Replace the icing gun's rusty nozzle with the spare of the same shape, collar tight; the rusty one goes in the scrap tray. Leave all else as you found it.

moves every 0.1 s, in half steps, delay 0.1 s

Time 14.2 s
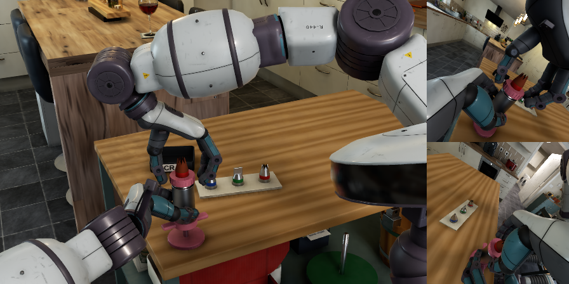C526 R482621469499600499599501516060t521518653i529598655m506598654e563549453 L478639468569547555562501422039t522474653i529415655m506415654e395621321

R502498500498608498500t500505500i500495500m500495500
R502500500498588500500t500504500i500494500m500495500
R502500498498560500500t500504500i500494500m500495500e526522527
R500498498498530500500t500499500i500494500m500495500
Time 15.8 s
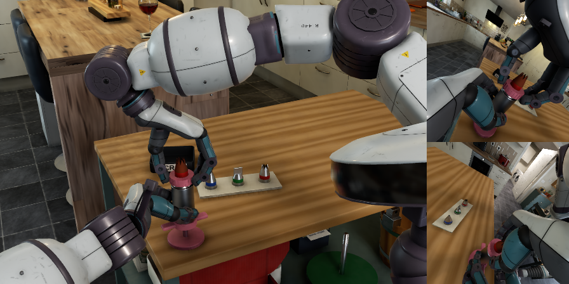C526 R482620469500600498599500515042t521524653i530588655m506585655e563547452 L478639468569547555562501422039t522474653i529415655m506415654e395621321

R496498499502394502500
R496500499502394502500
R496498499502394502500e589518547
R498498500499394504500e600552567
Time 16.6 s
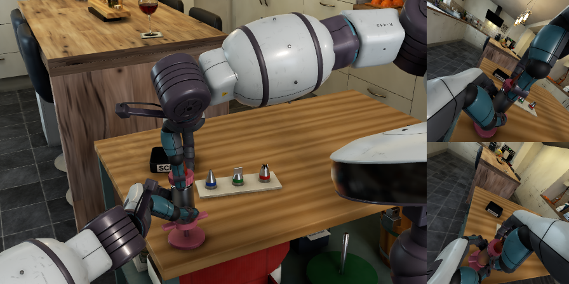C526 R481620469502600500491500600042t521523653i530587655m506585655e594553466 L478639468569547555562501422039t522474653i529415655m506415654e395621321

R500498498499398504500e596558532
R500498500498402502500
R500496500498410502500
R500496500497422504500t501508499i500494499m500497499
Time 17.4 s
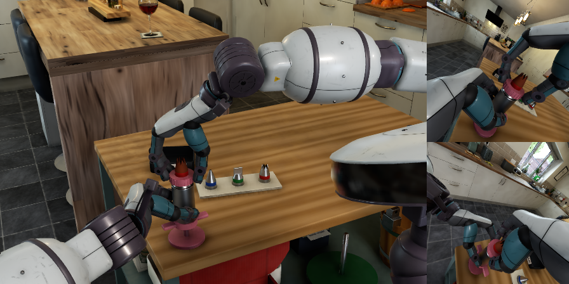C526 R481620469501600502405500530045t521522654i530588655m506585655e618575477 L478639468569547555562501422039t522474653i530415655m506415654e395621321

R500500500498524500500t500499500i500501500m500501500
R500502498498552500500t500496500i500504500m500505500e483476493
R498502498498574500500t501493499i500509499m500511499e465506504
R498500502500588500500t501493499m500511499e442518508
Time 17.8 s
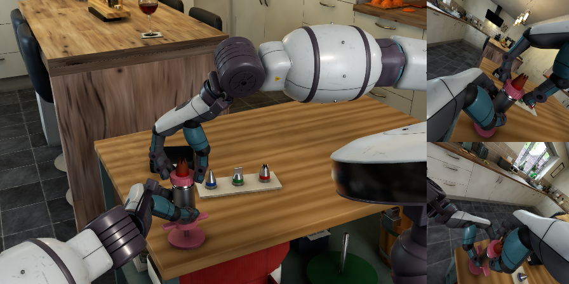C526 R481620469501600500409500542049t520520654i530590655m506588655e618572476 L478639468569547555562500422039t522474653i530415655m506415654e395621321

R497502504500598498500t501498500
R500502502500606498500t500502500
R500500498501612496500t500504500
R500500500501616496500
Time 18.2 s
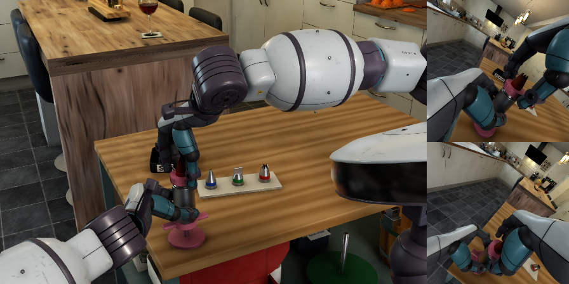C526 R481620469500600499447501585063t521514653i530598654m506598654e605571476 L478639468569547555562500422039t522474653i530415655m506415654e395621321

R500502500501616496500e386442457
R500504500501616496500e388432445
R502500500501616494500e397430439
R502498498501616494500e405450444
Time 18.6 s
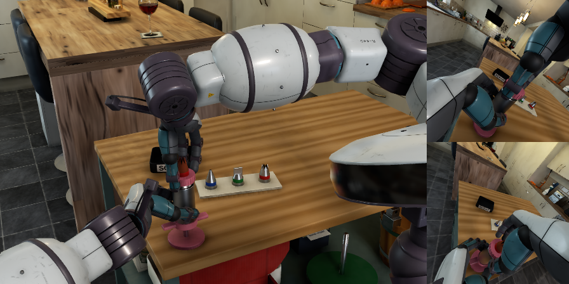C526 R481620469499600498534502594060t521517653i530598654m506599654e584560468 L478639468569547555562500422039t521474653i530415655m506415654e395621321

R504500501501616496500e415456444
R502502500501616496500e423460443
R502500500501618496500e435464445
R502498498498618498500t500501500i500499500m500499500e450480462
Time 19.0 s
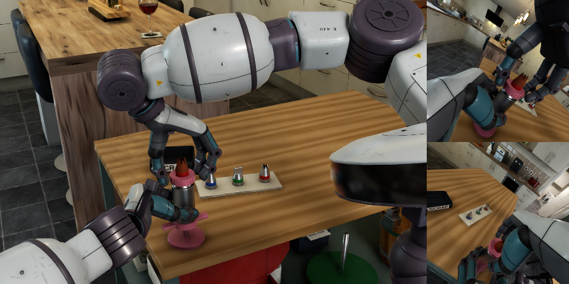C526 R482620469499600499587502548060t521518653i530598654m506599654e567551457 L478639468569547555562500422039t522474653i530415655m506415654e395621321

R502498498498616498500t500504500i500496500m500496500
R502498500498614498500t500505500i500495500m500495500e491514504
R502500500498600498500i500495500m500495500e511524520
R502498500498582500500t500504500i500496500m500495500e527528531
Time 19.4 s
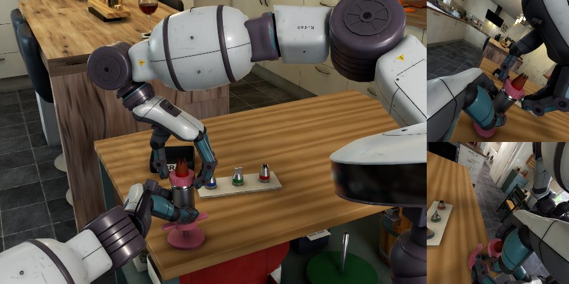C526 R482620469499600500591501460054t521520653i530595654m506595654e561550453 L478639468569547555562500422039t522474653i530415655m506415654e395621321

R502500498496550499500i500496500m500495500
R502498500498522500500t500499500i500496500m500495500
Rt500498500i500496500m500495500
Ri500501500m500495500
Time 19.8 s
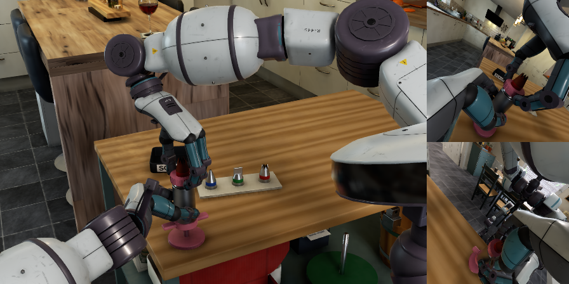C526 R483620469500600500569500428047t521522653i530590654m506589654e564553457 L478639468569547555562500422039t521474653i530415655m506415654e395621321

Ri500501500m500495500
R500500502498496500500t500502500i500499500m500501500
R500502500500488500500t501507499i500495499m500499499
R500502500500468500500t501512499i500493499m500497499
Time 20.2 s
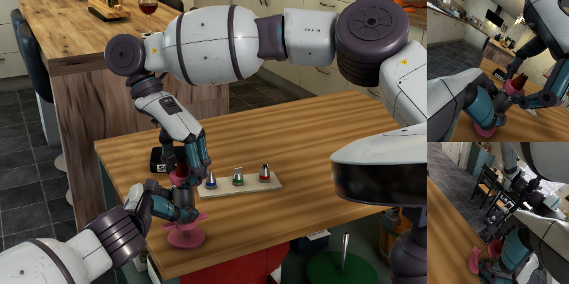C526 R483620469500600500569500428046t521521653i530590654m506586655e564553457 L478639468569547555562500422039t521474653i530415655m506415654e395621321

R500500500500444502500t501513499i500492499m500496499e484494489
R498500502500420500500e477474471
R498500502502402500500t500513498i500491499m500495499e484462467
R496500499504390501500
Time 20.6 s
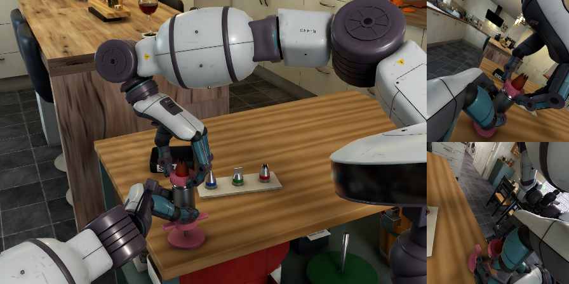C526 R483620469499600499590500457042t522524653i530588655m506586654e561552454 L478639468569547555562500422039t522474653i530415655m506415654e395621321

R498500500502386500500e524468490
R498500502502384500500
R498500502502384502500e556468504
R496500499502384502500
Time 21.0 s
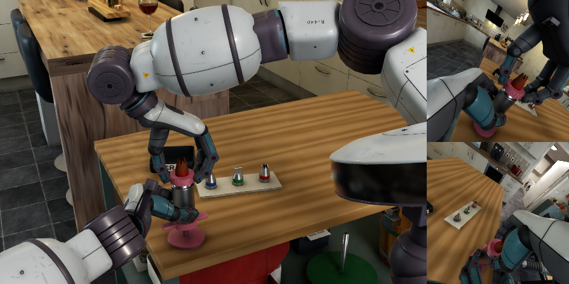C526 R482620470500600498594500534042t522524653i530588655m505586655e565545452 L478639468569547555562500422039t521474653i530415655m506415654e395621321

R496500497502384502500e591498535
R496498497502384502500e601534559
R498498500501384504500e611560571
R498498502499384504500
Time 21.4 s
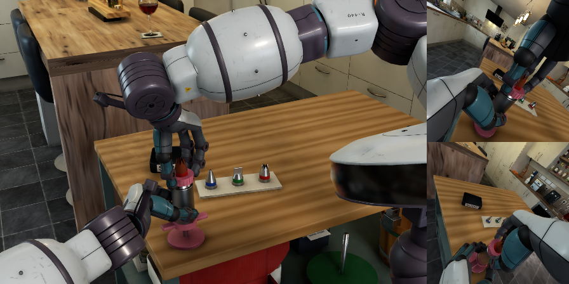C526 R481620469502600499539500592042t522524653i530588655m505586655e581545458 L478639468569547555562500422039t521474653i530415655m506415654e395621321

R498498500499384504500
R498496498499388504500
R500498498497392504500
R500498498497398504500e590568533
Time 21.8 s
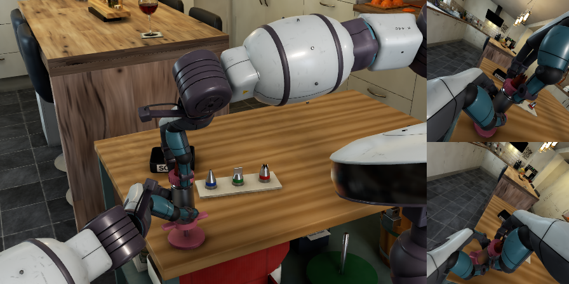C526 R481620469502600501459500591042t521524653i530588655m505586655e603557469 L478639468569547555562500422039t522474653i530415655m506415654e395621321

R500498500497406504500
R500496500497418504500t500507499i500495499m500497499
R500496500497436504500t500501500i500499500m500499500
R500496502497456504500t500499500i500501500m500501500
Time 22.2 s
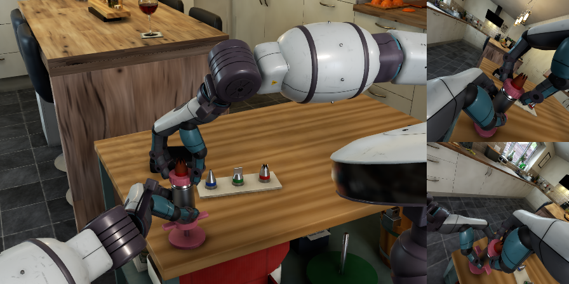C526 R481620468502600502414501552042t521524653i530588655m505586655e617570475 L478639468569547555562500422039t522474653i530415655m506415654e395621321

R500496500498474502500e507518505
R500498500498496500500t500499500i500501500m500501500
R498500500498524500500i500502500m500502500
R498502500498552500500t500496500i500505500m500505500e485482495
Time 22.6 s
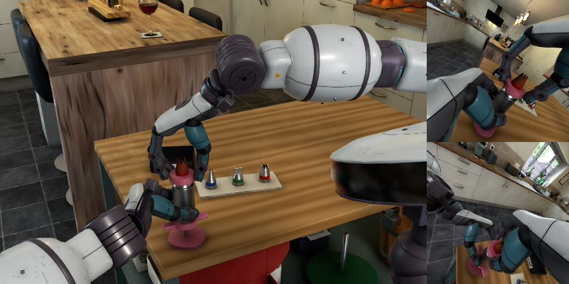C526 R481619469501600501404500527046t522521653i530589655m505587655e619574477 L478639468569547555562500422039t522474653i530415655m506415654e395621321

R498500500500574500500t500493500i500509500m500511500e467506504
R500500500500588500500t500493500e444514506
R498502500500598500500t500497500m501506500
R498502502500606498500t500501500i499501500
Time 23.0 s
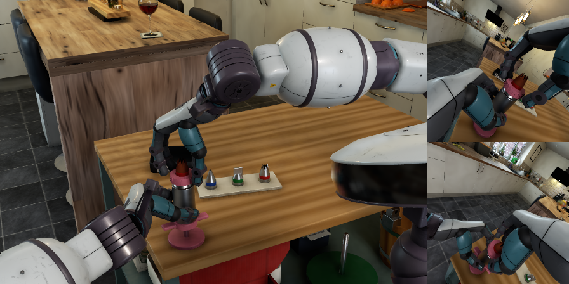C526 R481619469500600499426501567061t521515653i531597655m505596655e613574477 L478639468569547555562500422039t521474653i530415655m506415654e395621321

R498500500501612496500t500503500
R500500500501616496500t500503500
R502502500501616496500e388446459
R502502500501616496500e392432446
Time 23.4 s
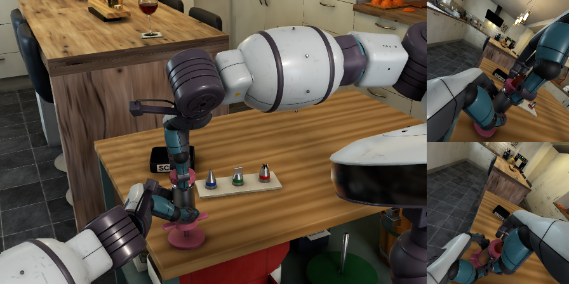C526 R481620469500600498494502600061t521517653i530598655m506598655e594566473 L478639468569547555562500422039t521474653i530415655m506415654e395621321

R502500500501616496500e397434440
R502500498501616496500e405452444
R502500500501616496500e412460445
R502500500501616496500e421456441
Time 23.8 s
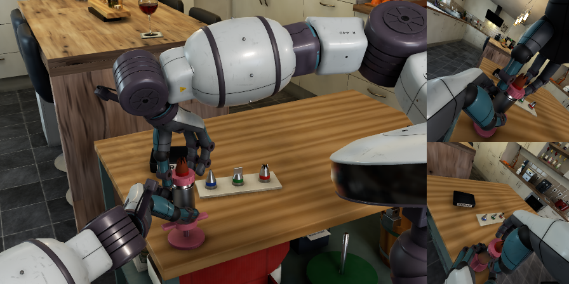C526 R482620469499600498569502572060t521517653i530598655m506598655e575555462 L478639468569547555562500422039t521474653i530415655m506415654e395621321

R502498500499616496500e433462445
R502498498498616498500t500501500i500498500m500498500e448478460
R502498498498616498500t500504500i500495500m500495500
R502498500498616498500t500505500i500494500m500494500e491514504
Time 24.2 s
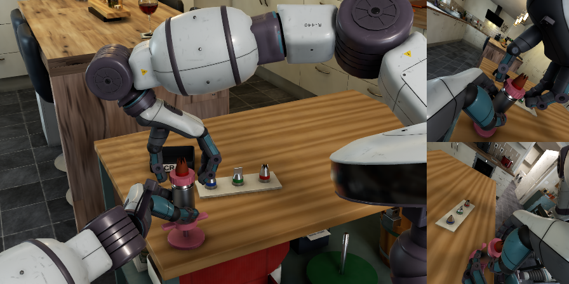C526 R482620469499600499600501499060t521518653i530598655m506598655e562548452 L478639468569547555562500422039t521474653i530415655m506415654e395621321

R502500500498602498500t500505500i500494500m500494500e512524521
R502498500498582500500t500504500i500494500m500494500e523526531
R502500498498550500500t500499500i500493500m500494500
R502500500498522500500i500493500m500494500
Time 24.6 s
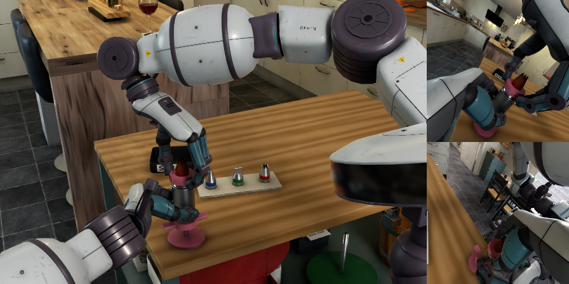C526 R482619469499600501575501434048t521522654i529590655m506590655e563552455 L478639468569547555562500422039t521474653i530415655m506415654e395621321

Ri500499500m500494500
Rt500502499i500497499m500499499
Rt501508499i500494499m500499499
R500500502500480500500t501513498i500491498m500498498
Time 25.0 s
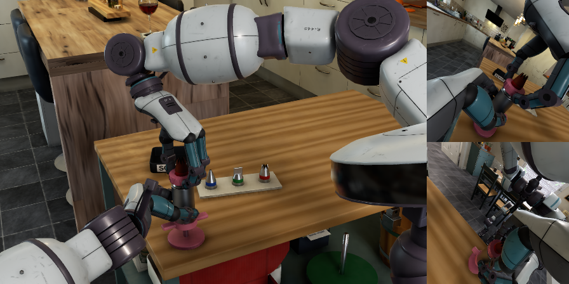C526 R483619469500600500569500427045t521520653i530587655m506585655e564552456 L478639468569547555562500422039t521474653i530415655m506415654e395621321

R500500502500454500500t501515498i500489497m500496498
R498500500500428500500e477488480
R496498499502408500500i500489498m500495499e479468468
R496498499502396500500e493462470
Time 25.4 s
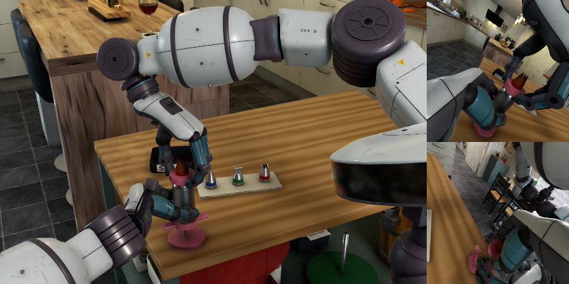C526 R483620469499600499586500449042t521523653i530586655m506585654e562552455 L478639468569547555562500422039t522474653i530415655m506415654e395621321

R498498500502394500500
R498500502502394500500e527472495
R498500502502394500500
R496498499502392502500e556470506
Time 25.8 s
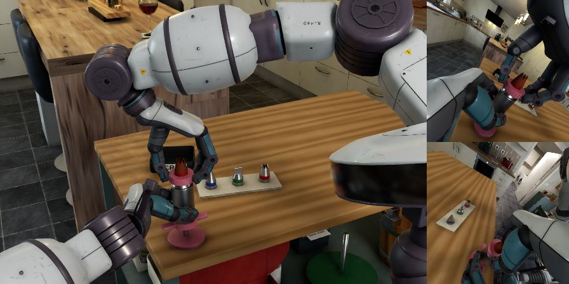C526 R482619469500600499598500520042t521523653i530586655m506585654e563546451 L478639468569547555562500422039t521474653i530415655m506415654e395621321

R494498497502392502500
R496498497502392502500e581504535
R496498497502394502500e593538558
R498498500499394504500e602558567
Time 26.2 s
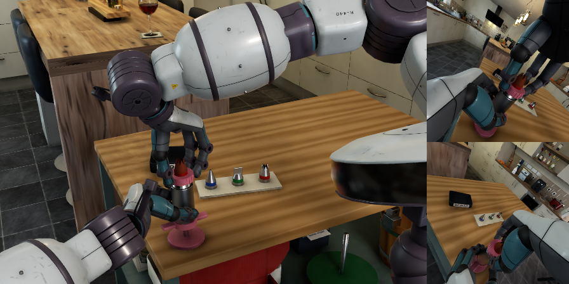C526 R482619469501600499557500582042t521523653i530586655m506585654e576543455 L478639468569546555562501422039t521474653i530415655m506415654e395620321

R498498500499394504500
R498496498499394504500
R499496496500394502500
R498496498500394502500
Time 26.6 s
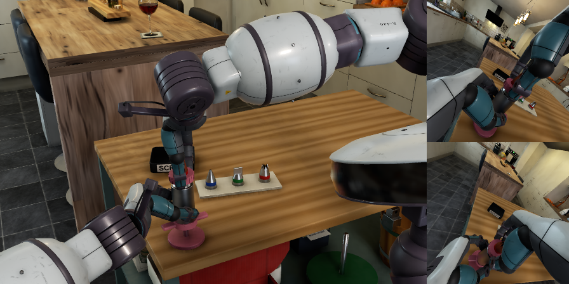C526 R481619469502600500486500599042t521523653i530586655m506585654e596552466 L478639468569547555562500422039t521474653i530415655m506415654e395621321

R500496500499396504500e595564534
R502496500497402504500
R502494498497410504500t501512499i499490498m500496499
R500494500497428504500t500506499i500496499m500498499
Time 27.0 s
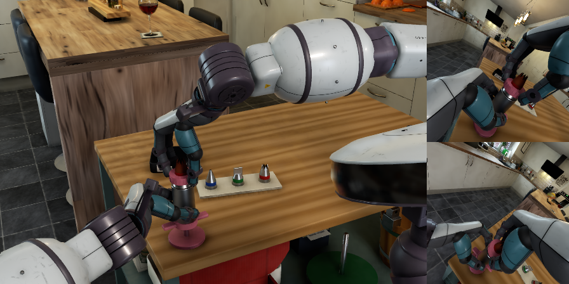C526 R481620469502600501424501565042t521523653i530586655m506585654e613564473 L478639468569546555562501422039t521474653i530415655m506415654e395621321

R500496500497446504500t500499500i501500500m500500499e526540513
R500496500498464502500i500501500m500501500
R500494500500480502500m500501500
R500498500500504502500t500499500i500501500m500501500
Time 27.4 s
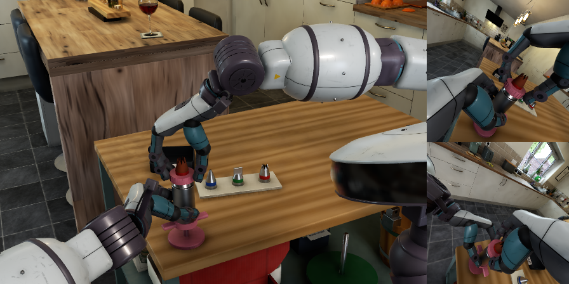C526 R481619469501600501404501529045t521521653i531588655m506586654e619573476 L478639468569547555562501422039t521474653i530415655m506415654e395621321

R500500500498532500500t500498500i500502500m500502500
R500500498498560500500t500495500i500506500m500507500e478484496
R498500498500578500500t500493500i500511499m500511500e458514507
R498502500500592498500t500496500i500508499e436514507
